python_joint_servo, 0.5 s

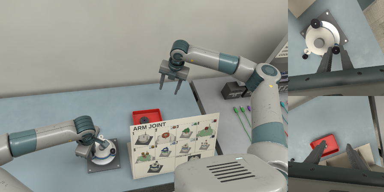R joints 89 38 -89 95 -91 90 -87, 646 -220 228, 0 0 -100, -59 -80 0, 68. L joints 79 48 -99 128 -107 81 -40, 455 211 109, 0 0 -100, -84 54 0, 24. Torso joints 799. Base. Camera 59 170 1079, 54 -24 -80, -29 -95 9
right.servo_j([1.552, 0.671, -1.555, 1.650, -1.590, 1.575, -1.527])
right.gripper.move(0.068)
left.servo_j([1.384, 0.833, -1.736, 2.239, -1.867, 1.414, -0.700])
left.gripper.move(0.024)
torso.move(0.799)
base.move(0.000, 0.000, 0.000)

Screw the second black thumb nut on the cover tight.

left.servo_j([1.472, 0.820, -1.849, 2.237, -1.850, 1.339, -1.955])
left.gripper.move(0.000)
